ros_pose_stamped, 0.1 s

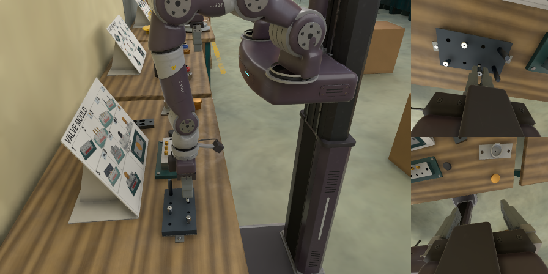R 276 -307 317, 0 0 -100, 0 -100 0, 94. L 342 256 63, 0 0 -100, -2 -100 0, 12. Base. Camera 337 967 658, -6 -86 -51, -100 8 -2
right_pose: {position: {x: 0.2764, y: -0.3070, z: 0.3170}, orientation: {x: -1.000, y: 0.000, z: 0.001, w: 0.000}}
right_gripper: {position: 0.0940}
left_pose: {position: {x: 0.3417, y: 0.2558, z: 0.0635}, orientation: {x: -1.000, y: 0.010, z: -0.001, w: 0.000}}
left_gripper: {position: 0.0117}
base: {forward: 0.0000, left: 0.0000, turn_left: 0.000}

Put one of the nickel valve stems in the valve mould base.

right_pose: {position: {x: 0.2760, y: -0.3072, z: 0.3171}, orientation: {x: -1.000, y: 0.000, z: 0.001, w: 0.000}}
left_pose: {position: {x: 0.3478, y: 0.2465, z: 0.0918}, orientation: {x: -1.000, y: 0.010, z: 0.001, w: 0.000}}
left_gripper: {position: 0.0000}
base: {forward: -0.0001, left: 0.0000, turn_left: 0.000}
